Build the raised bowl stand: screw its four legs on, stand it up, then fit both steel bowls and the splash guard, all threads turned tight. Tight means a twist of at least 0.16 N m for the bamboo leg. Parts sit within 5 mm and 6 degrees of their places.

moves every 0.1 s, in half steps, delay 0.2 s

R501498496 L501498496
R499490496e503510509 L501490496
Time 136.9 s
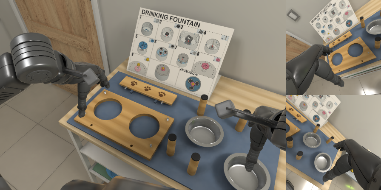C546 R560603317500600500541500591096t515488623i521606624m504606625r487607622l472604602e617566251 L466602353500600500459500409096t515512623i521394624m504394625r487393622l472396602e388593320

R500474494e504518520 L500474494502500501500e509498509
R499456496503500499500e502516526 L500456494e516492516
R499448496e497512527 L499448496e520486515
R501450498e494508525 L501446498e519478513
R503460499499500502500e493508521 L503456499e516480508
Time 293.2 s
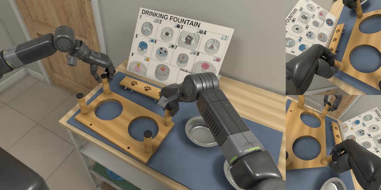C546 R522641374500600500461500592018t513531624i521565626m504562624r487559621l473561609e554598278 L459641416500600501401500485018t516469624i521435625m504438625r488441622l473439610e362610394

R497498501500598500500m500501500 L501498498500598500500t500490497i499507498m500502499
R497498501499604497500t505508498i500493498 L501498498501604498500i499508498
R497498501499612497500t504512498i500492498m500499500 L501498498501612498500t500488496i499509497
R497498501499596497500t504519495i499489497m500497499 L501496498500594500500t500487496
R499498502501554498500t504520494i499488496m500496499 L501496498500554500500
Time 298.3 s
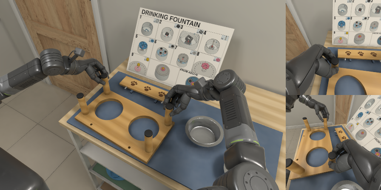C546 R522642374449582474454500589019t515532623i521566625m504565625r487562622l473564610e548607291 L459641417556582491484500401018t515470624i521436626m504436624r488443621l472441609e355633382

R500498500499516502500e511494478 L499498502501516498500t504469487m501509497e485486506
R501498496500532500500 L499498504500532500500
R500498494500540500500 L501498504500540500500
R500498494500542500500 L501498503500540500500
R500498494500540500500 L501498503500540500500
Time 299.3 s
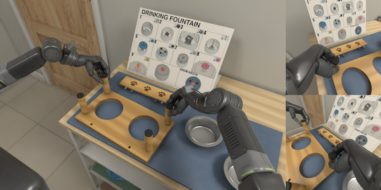C546 R522642374443582502503499600018t514532624i520565625m503565625r487560622l472562610e554604272 L458642418545582465438501422018t518470624i522437626m504437624r488443621l473441609e352626385

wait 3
Lt499469486
hold
L497496501
hold
Rm501489496
hold
R501498498500504500500 L496496499500504500500t498469486
R499498496498518499500 L497496501500518500500
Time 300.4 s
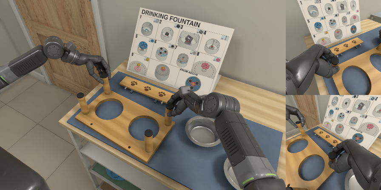C546 R522642374443582506510499600018t514532624i520566625m504565625r487560622l472562610e555603269 L459642417542582462433500426018t518469624i522437626m504437625r488443621l473441609e353626386

R499498496498532499500 L499496502498532499500
R498500493500540500500 L501496504498540499500
R498500493500542500500e503480478 L501496504500542500500
R498498493500540500500 L501496504500542500500t496469487
R498498493498540499500 L499496502500540500500
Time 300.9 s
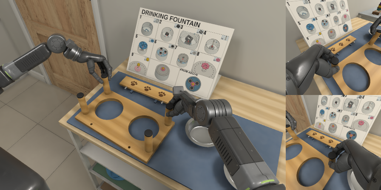C546 R522642374446582519532499595018t515532624i521566625m504565625r487560622l472562610e555601265 L459642418533582453418500442018t518469624i522437626m504437624r488443621l473441609e358625387

R498500493500542500500 L497496501500528500500
R497498495500540500500
R499498496500526500500
Lt495471487m501511496
R503498497500504500500
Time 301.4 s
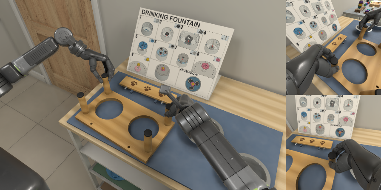C546 R521642374455582536561499579018t513532623i521566625m504566625r487560622l472562610e555601262 L459642418522582447407501462017t518468624i522437626m504436625r488443621l473441609e366623390

hold
Rt505527489
Rt504521492i500486495m500491496 Lt497478492i498515495m501508498
Rt501507498i500495499m500497499 L495494503t498492498i499505499m500503500
Rt500499500i500501500m500501500r500501500l500501500 Lt500501500i500499500m500499500r500499500l500499500
R503496499i499501500m500502500r500502500l500502500 Lt500501500r500498500l500498500
R501496498500498500500t499499500i499502500m500502500r500503500l500503500 Lt500501499i500499499m500499499r500497500l500497500
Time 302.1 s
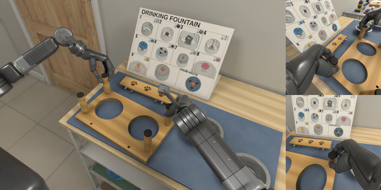C546 R522642373456582537563499577020t514531624i522566625m504566625r487560622l472562610e555601262 L459642418522582447407500462019t518469624i521436626m504435625r488443621l473441609e366623390

R500498500500484500500t499499500i499502500m500503500r500503500l500503500 L499498504t500502499i500499499m500498499r500497500l500497500
R499498502500468500500t500493500i500506500m500506500r500507500l500507500 L498498506t499507500i500496500m500495500r500493500l500493500
R501498504500460500500t501491500i500507500r500510500l501510500 L499498504t498511500i500492499m500491500r500490500l499487500
R503496505500460500500i500504500r500509500l500509500 Lt498508501i499493500m500494501r500490500l500488500
R501496504500460500500t501496500i500500499 Lt498504500i499497499m500498500r500492500
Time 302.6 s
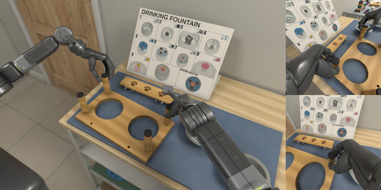C546 R522642374451582530551500586031t513526624i521572625m504571625r487567622l472569610e555600262 L459641419522582447407500463029t518475624i522431626m504430625r488436621l472434610e367623390

R501496503500460500500i500499500 Lt499500500i499500500
R499498502500458500500 Lt499499500
R499498502500458500500 L498498499
R497498503502460501500t501500501
R499496504502460501500
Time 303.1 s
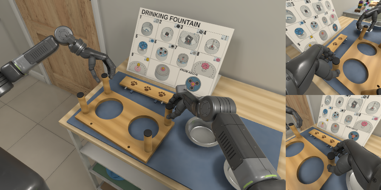C546 R523642374444582510518501598038t514520624i521574625m504573625r487574622l472576610e555600267 L459641419522582447407500463039t515480624i521426625m504426625r488427621l472424609e367623390

R499498504500460500500
R499496504501458498500
R499498504501460498500e488502555
R499498504500460500500
R499498504500460500500
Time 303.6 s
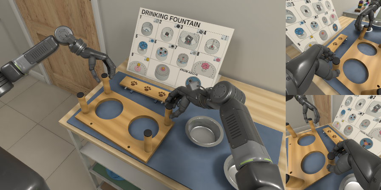C546 R523642375444582489481500598038t515520625i521574626m504573625r487574622l472576610e553604277 L459641419522582447407500463039t515480624i521426625m504426625r488427621l472424609e367623390

R497498503500462500500
R497498501500476500500
hold
hold
hold
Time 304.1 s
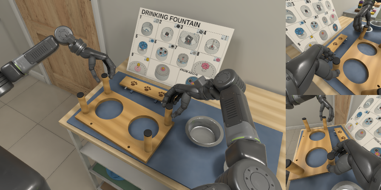C546 R523642375449582474454500589038t515520625i521574626m504573625r487574622l472576610e548605291 L459641419522582447407500463039t515480624i521426625m504426625r488427621l472424609e367623390

hold
hold
L501500498
hold
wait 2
R497498497501498498500t500507500i500494500m500494500r500494500l500496500 L501498496499500502500t500494500i500505500m500505500r500505500l500505500
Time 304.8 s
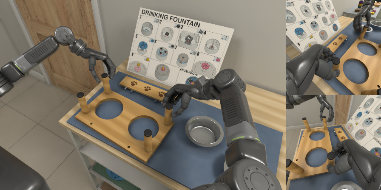C546 R523642375449582474455500589038t515520625i521574626m504573625r487574622l472576610e548605291 L459642419522582447407500463039t515480624i521426625m504426625r488427621l472424609e367623390

R495498496t500512500i500488500m500489500r500489500l500490500 Lt500489500i500511500m500510500r500510500l500510500
R495498496t500513500i500487500m500488500r500488500l500489500 Lt500488500i500512500m500511500r500511500l500511500
Rt500505498i500497499m500499499r500493500 L499498497m500508500
R499500497t501514495i500494497m501499498l500496499 Lt501492498i500502499m500499500r500502500l500502500
Rt503527489i499488495m501495497 Lt502480492i500509496m501500498
R498498499t504532486i499484494m501492497 Lt504469486i499515494m501504497
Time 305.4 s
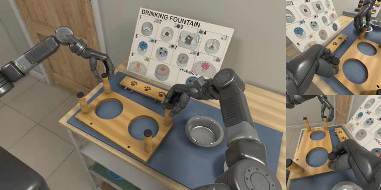C546 R522642375450582474454500589021t515528625i521565626m503564626r487562622l472565610e549605291 L459642419521582447407499463021t515472625i521435626m504437625r488438621l472436610e367623390

Rt504530487m500492497 Li499517494
Rt504530487i499483494m500491497r500499500l500499500 Lt504471488i499520494m500508498r500502500l500502500
R498498499500502500500 L501498498500504500500i500520493
R498498499500516500500 L503498499498516499500m500509497
R499498497500530500500 L505498497498532499500i499520493
